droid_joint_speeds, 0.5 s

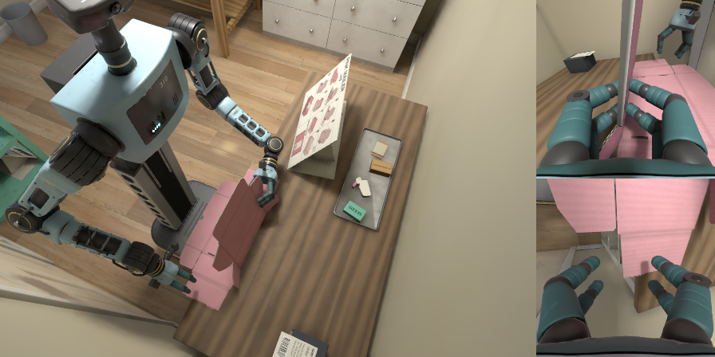R joints -49 28 15 129 28 -61 6, 280 -351 43, 35 1 -94, 94 1 35, 63, tips 18 -40 132, 19 40 131, -19 40 131, -19 -40 131. L joints -2 8 -15 80 96 -66 -23, 404 -11 96, 17 -98 -12, -97 -15 -19, 0, tips 18 9 127, 19 -4 126, -19 -7 129, -19 6 128. Torso joints 809. Base. Camera 609 -398 1113, -19 43 -89, 91 41 0

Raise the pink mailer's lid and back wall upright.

[-0.01, 0.00, 0.00, 0.00, 0.00, 0.00, 0.00, 0.43, 0.000, 0.000, 0.000, 0.000, 0.000, 0.000, 0.000, 0.000, 0.000, 0.000, 0.000, 0.000, 0.03, 0.01, -0.01, 0.01, -0.05, 0.06, 0.30, 0.95, -0.002, 0.042, 0.019, 0.000, -0.050, 0.030, 0.000, -0.077, 0.048, 0.000, 0.070, 0.045, 0.000, 0.000, 0.000, 0.000]
